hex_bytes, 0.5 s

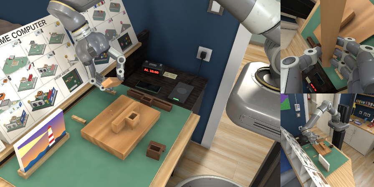R -51 527 756, 56 82 -13, -82 52 -25, 24, tips 0 -23 175, 30 23 178, 0 24 178, -30 19 177. Base. Camera 709, 5 61 79, 100 -8 0

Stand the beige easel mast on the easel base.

A1A6B07F28F4A99483F0F800800800800800800800800800800800800800800800
